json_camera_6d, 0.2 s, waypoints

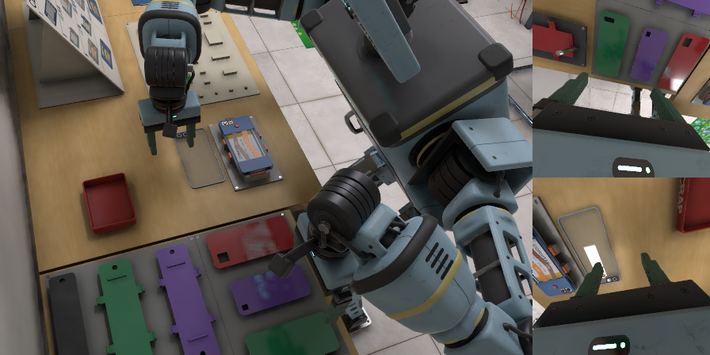R -196 -69 1067, -10 61 79, -93 23 -29, 67. L 76 161 794, -9 61 79, -35 -76 55, 110. Base. Camera 867, 9 -61 -79
{"right": {"position": [-0.196, -0.069, 1.067], "rotation": [0.358, 0.763, -0.539, -0.928, 0.228, -0.294], "gripper": 0.067}, "left": {"position": [0.076, 0.161, 0.794], "rotation": [-0.930, 0.228, -0.288, -0.355, -0.759, 0.546], "gripper": 0.110}, "base": [0.000, 0.000, 0.000]}

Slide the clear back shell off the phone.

{"right": {"position": [-0.179, -0.063, 1.081], "rotation": [0.358, 0.763, -0.538, -0.928, 0.228, -0.294], "gripper": 0.027}, "left": {"position": [0.076, 0.161, 0.794], "rotation": [-0.930, 0.228, -0.288, -0.355, -0.759, 0.546], "gripper": 0.110}, "base": [-0.001, 0.000, 0.000]}
